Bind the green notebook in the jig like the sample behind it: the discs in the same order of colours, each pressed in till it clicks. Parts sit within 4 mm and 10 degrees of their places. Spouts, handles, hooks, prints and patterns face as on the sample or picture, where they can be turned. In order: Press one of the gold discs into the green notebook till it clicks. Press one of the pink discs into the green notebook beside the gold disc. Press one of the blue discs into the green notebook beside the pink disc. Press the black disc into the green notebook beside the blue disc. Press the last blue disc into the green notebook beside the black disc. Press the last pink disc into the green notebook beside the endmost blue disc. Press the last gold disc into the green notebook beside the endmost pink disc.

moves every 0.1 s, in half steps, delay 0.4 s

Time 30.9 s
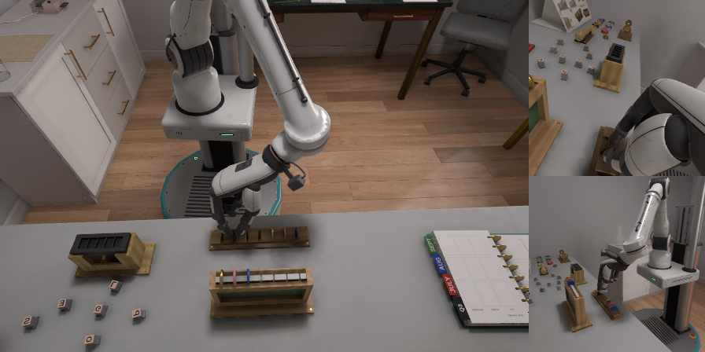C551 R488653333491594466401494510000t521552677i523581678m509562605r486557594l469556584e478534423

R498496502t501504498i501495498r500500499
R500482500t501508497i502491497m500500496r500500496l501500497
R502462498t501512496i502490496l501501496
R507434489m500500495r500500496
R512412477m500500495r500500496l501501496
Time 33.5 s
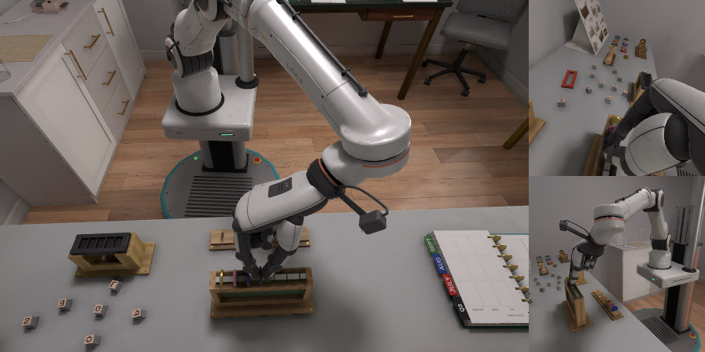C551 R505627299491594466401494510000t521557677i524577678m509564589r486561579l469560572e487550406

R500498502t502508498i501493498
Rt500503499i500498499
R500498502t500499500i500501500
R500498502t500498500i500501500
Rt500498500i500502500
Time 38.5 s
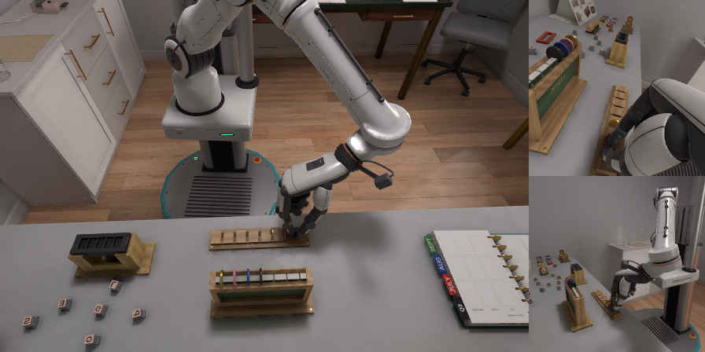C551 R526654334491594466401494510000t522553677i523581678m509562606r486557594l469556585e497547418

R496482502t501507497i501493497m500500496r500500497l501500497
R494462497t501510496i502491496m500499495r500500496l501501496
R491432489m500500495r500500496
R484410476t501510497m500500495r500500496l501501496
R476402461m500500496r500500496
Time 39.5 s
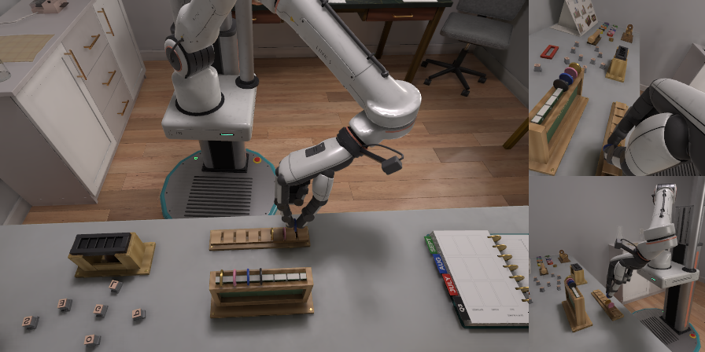C551 R524636329491594466401494510000t522557676i524577678m509562598r486557588l470557579e492542420

R472502423
R482518444t501509497m500501497r499502498l500501498
R492522465
R496518481
R499510492m500501499r500502499
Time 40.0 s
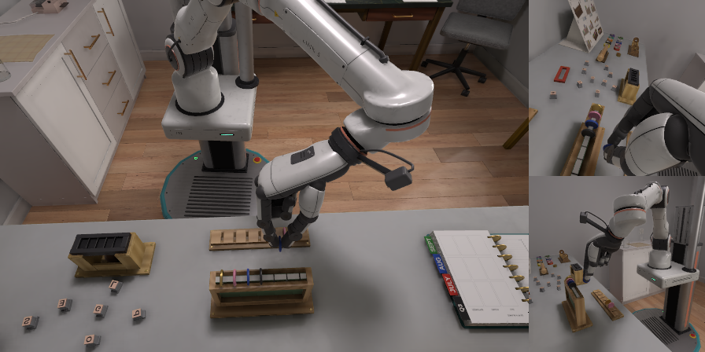C551 R514621308491594467401494510000t522557676i524577678m509562592r486558582l470559574e489546411

hold
hold
R498498504
hold
R498502502
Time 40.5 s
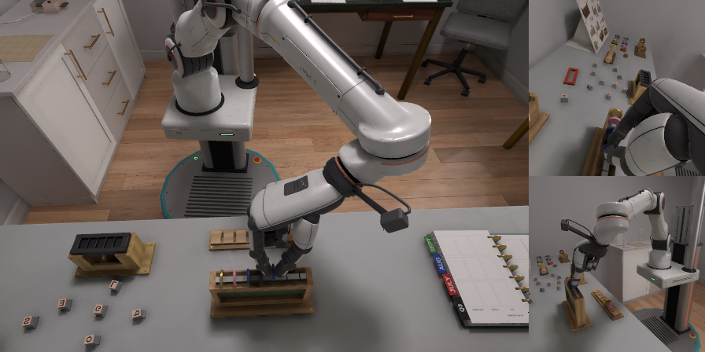C551 R511626299491594466401494510000t522557676i524577678m509564589r486561580l469560572e490553405

R498506502
R498508504
R498508504
R498504502
hold
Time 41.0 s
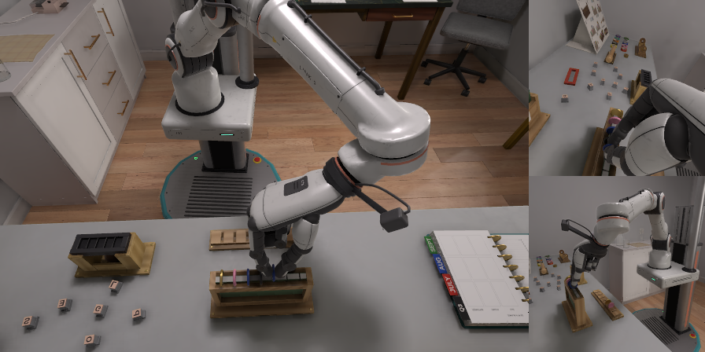C551 R511626299491594466401494510000t522557676i524577678m509564589r486561579l469560572e490553405

hold
hold
R500498502t500505499i500496499
Rt500501500i500499500
R500500502t500499500i500501500
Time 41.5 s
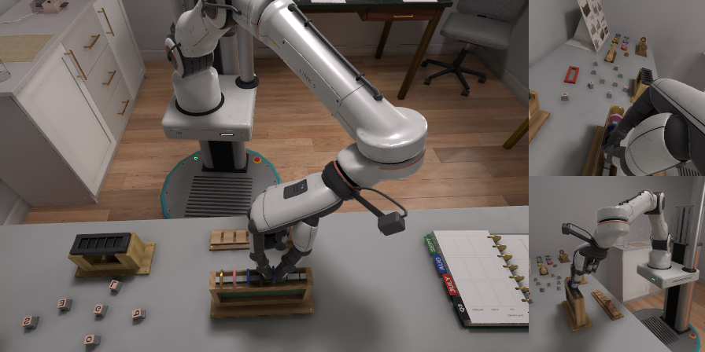C551 R511628299491594466401494510000t522557676i524577678m509564589r486561579l469560572e490553405

Rt500498500i500501500
R500498502t500498500i500502500
R500494502t501498500i500503500
R498488502i500504500
R498484502t500503500i499498500m499498517r500496514l501496512
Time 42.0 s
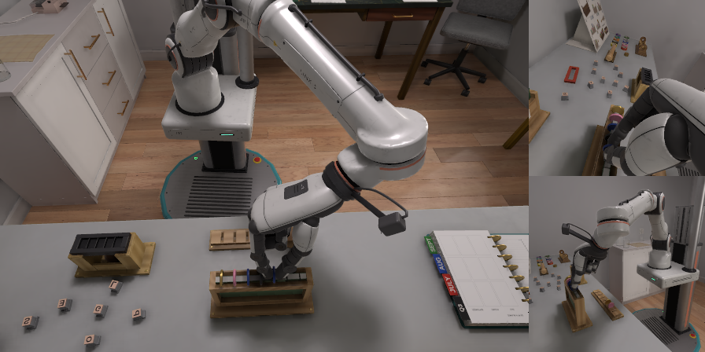C551 R512628299491594466401494510000t521556677i523578678m509564589r486561579l469560572e490553405

R498482502t499505500
R496482504i500496500r500497512
R496486504t500504500i501495500
hold
R498504502t500504499i500496499m500500499
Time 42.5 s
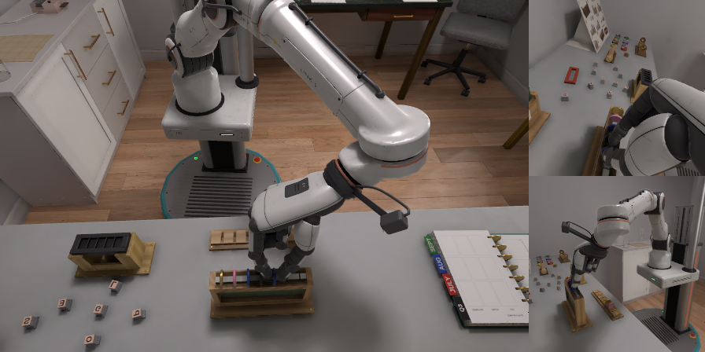C551 R512626299491594466401494510000t522554677i523581678m509563592r486560582l469558574e490553405

R498510502t501509497i501492497m500500496r500501497l501500498
R498516502t500506498i500496498m501499495r500500496l501500496
R498520502i501496499m501500495r500500496
R498522502t500505499i500496499m500500496r500500496l500501497
R498526502i501495499m500500496r500501497l500501497
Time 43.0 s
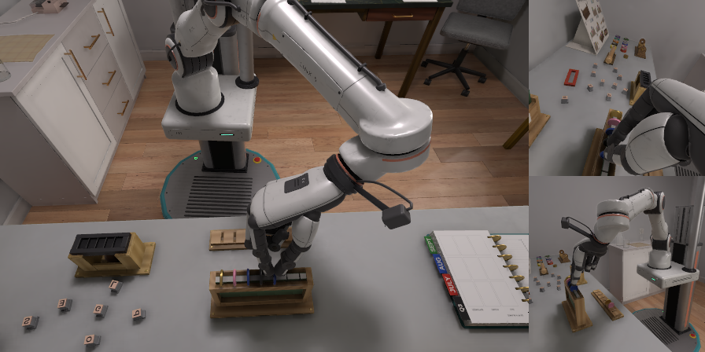C551 R511625299491594466401494510000t521558677i523576678m508562605r486557594l470556584e490552405

R498526502t500505498m500500497r500501497
Rr500501497l500501498
Rm500501498
hold
R498522502
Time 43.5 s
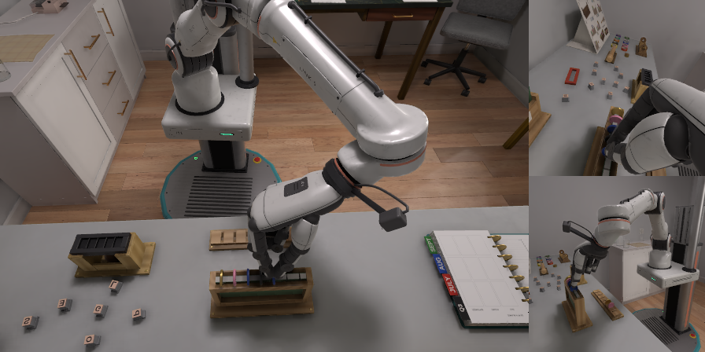C551 R512627299491593465401494510000t522562676i524575678m509562598r486558588l470557579e490552405

R498504502
R498482504t500504499i500496498
R499470514t500501500i500499500
R503466530t501496500i500503500m500500503r500499503l500499502
R510478559t501493500i500505500l501498504
R516498582t500493500m500499508r499501505l501498504
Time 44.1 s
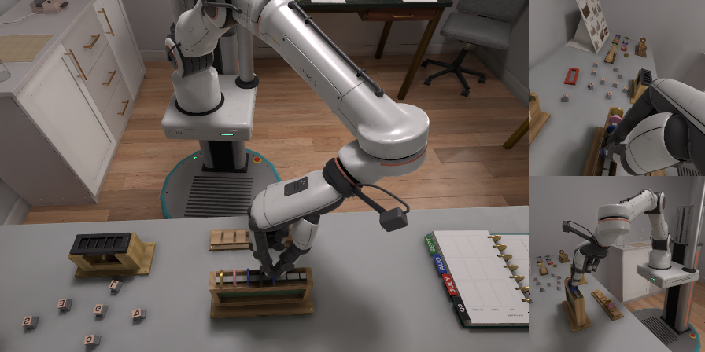C551 R512626299491594466401494510000t522562676i524574678m509563595r486558585l469558577e490552405

R517518588i499503500m500500503r499501504l501499504
R517534584m500500503r500500503
R516548578m500500503r500500503l500500502
R513556570m500500503r500499502l500500502
R508568555m500500503r500499502
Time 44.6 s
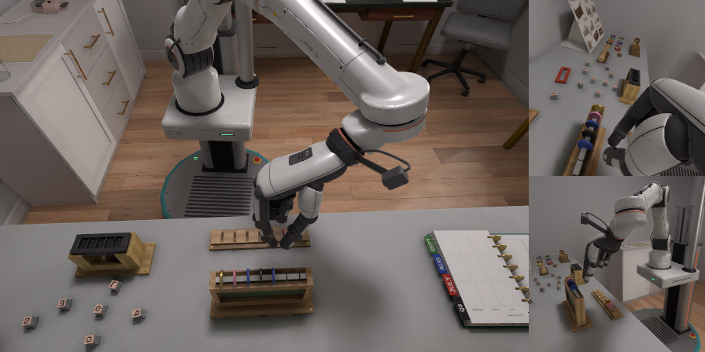C551 R515623315491593465401494510000t521553676i523580678m509562602r486558590l470555582e488542416

R507574545
R503566528
R502550516
R499536508
R498522504
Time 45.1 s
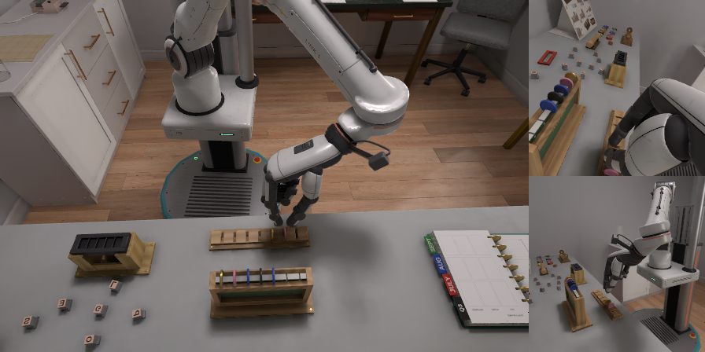C551 R519640332491593465401494510000t521553676i523580678m509562605r486557594l470555585e490540421

R498508502
hold
hold
hold
R498512500
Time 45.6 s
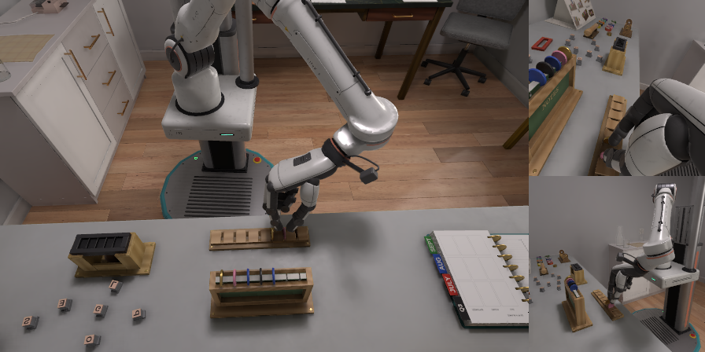C551 R519650334491594466401494510000t521553676i523580678m509562605r486557594l470555585e492542420

R498522500
R496522502
R498512502t500501501i500497500
R498506502t500503501i500495500
Rt501504500i501494500
R498500502t501506500i501495500
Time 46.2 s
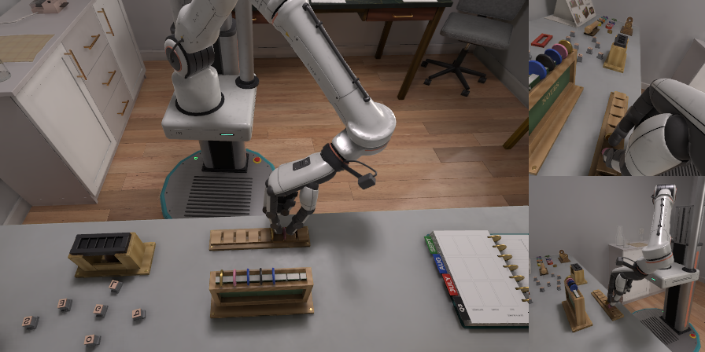C551 R519653334491594466401494510000t521553676i523580678m509562605r486557594l470555585e493543419

R498496502t501504499i501496499
R498482502t500507498i501493497m500500497r500501497l501501497
R498464498t501510496i502489495m500499495r500500496l501501496
R499434488r500500496
R496412479t501511496i502488496m500500495r500500496l501501496
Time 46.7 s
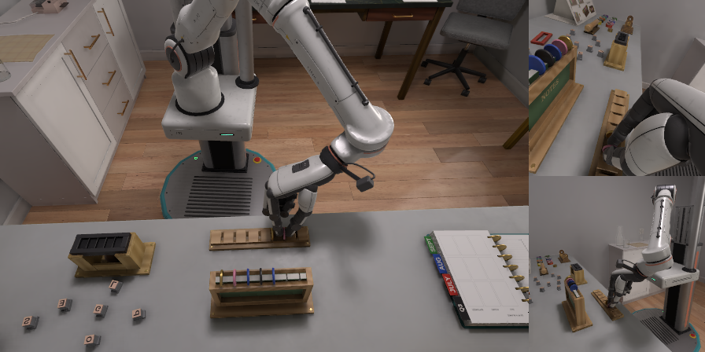C551 R519655334491594466401494510000t521555677i523577679m509562605r486557594l470555585e493544419

R496406465m500500495r500500496
R495410451r500500496l501501497
R494422439t501510497m500500496r500501496l500501497
R494430425m500500496r500501496l500500497
R493452413m500500496r500501496l500501497
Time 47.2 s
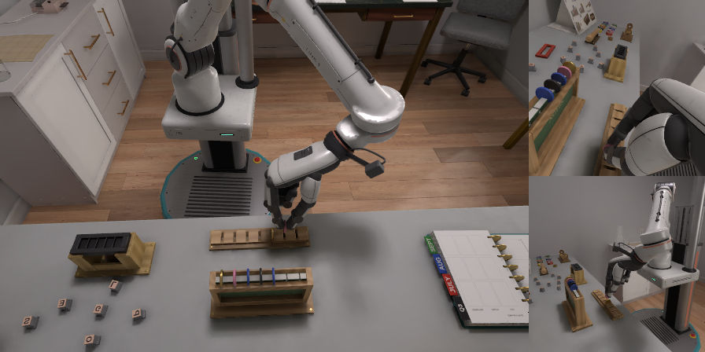C551 R519636329491594466401494510000t521556676i524576678m509562598r486557588l470557579e489540421

R493474409t501511497m500500496r499501496l500501497
R496502425
R498518445m500502498r499502498l500501498
R498522466
R498518480
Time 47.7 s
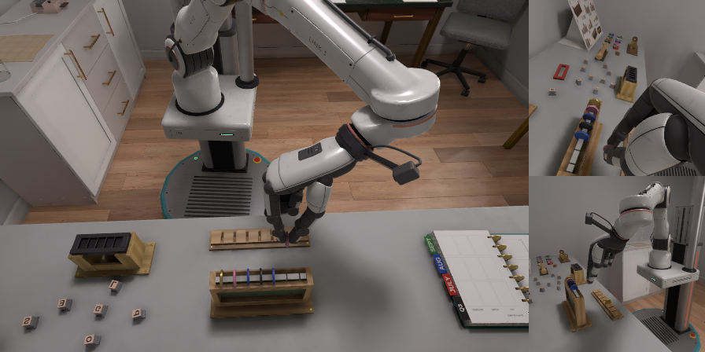C551 R518621311491594467401494511000t521556677i524576678m509562592r486558582l470558575e490545413

R499510492m500501499r500502499
hold
hold
hold
R500502502
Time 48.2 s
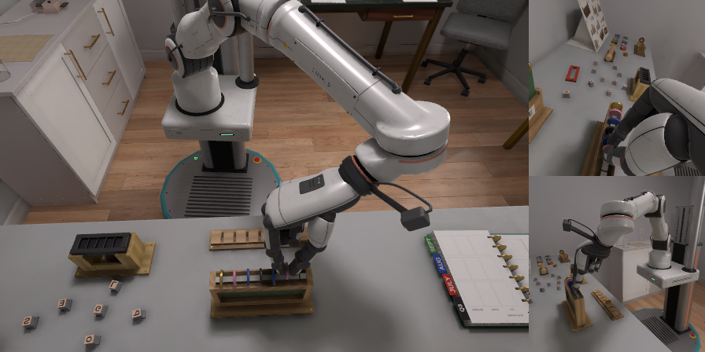C551 R517626299491594467401494511000t521556677i523576678m509564590r486560580l469559573e493556404

R500504502
R498508502
R498508504
R498506502
R498500502
